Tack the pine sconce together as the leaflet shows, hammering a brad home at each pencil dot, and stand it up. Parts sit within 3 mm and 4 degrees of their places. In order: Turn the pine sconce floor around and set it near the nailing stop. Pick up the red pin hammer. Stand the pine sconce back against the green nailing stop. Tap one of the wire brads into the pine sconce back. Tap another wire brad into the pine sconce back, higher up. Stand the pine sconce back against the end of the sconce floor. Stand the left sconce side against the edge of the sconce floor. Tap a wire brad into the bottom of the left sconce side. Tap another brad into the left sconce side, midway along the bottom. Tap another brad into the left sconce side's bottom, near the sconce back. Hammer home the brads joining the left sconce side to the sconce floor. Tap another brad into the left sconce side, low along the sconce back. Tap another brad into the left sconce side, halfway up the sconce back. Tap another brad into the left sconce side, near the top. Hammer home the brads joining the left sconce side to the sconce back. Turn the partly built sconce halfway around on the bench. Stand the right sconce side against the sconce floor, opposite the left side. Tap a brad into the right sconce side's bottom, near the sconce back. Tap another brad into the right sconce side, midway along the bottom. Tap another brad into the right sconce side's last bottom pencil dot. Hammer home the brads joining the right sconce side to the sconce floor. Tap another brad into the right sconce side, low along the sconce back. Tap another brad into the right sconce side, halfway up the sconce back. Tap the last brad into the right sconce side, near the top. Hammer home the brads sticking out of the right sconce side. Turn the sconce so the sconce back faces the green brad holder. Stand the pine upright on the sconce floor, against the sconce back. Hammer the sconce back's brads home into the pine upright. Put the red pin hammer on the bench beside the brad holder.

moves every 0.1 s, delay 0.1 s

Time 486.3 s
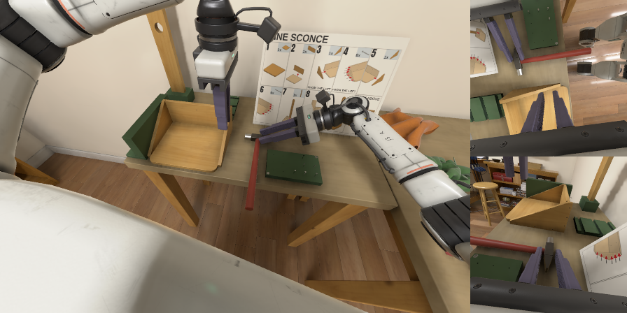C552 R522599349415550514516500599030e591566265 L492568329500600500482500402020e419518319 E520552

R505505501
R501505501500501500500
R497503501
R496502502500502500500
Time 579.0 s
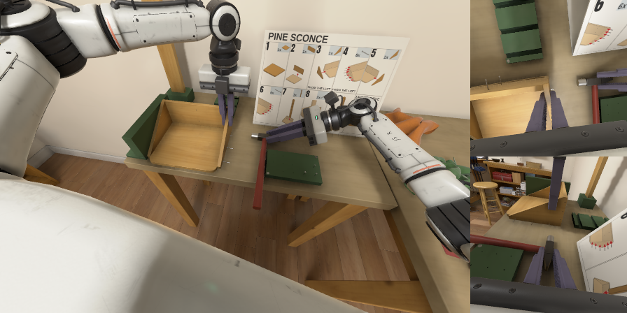C552 R527600349415550514516500599020e592565265 L493588353501600501598500482010e424520321 E520552

R448501505
R415500508
R463499503500499500500
R499500500500500501500 L500500500
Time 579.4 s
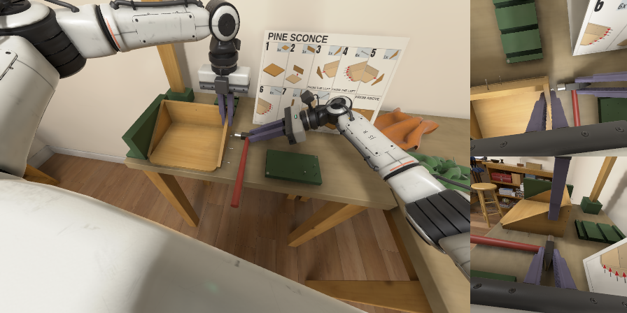C552 R509600351415551513516501599021e585566269 L493588353501600501598499482010e424520321 E520552

hold
hold
hold
hold
R533499497 L498502500
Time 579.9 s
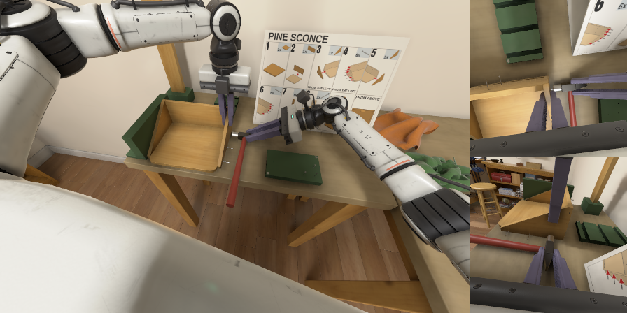C552 R510600351415550513516501599020e585567269 L493588353500600501598500482010e424520321 E520552

R563499495 L497503500
R550499496
R515499499500499500500
R500499500
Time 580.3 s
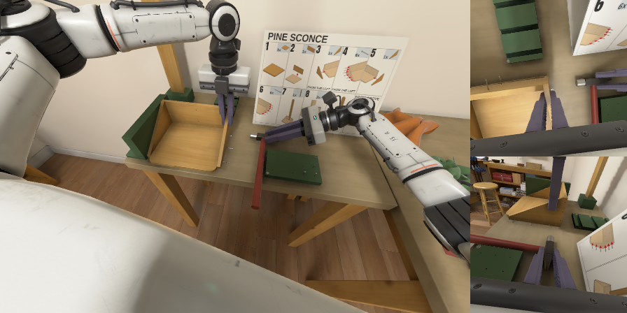C552 R527600349414550514516500599020e592565265 L492588353500600501598500482010e423520321 E520552

hold
R492500501
R448500505
R414500508
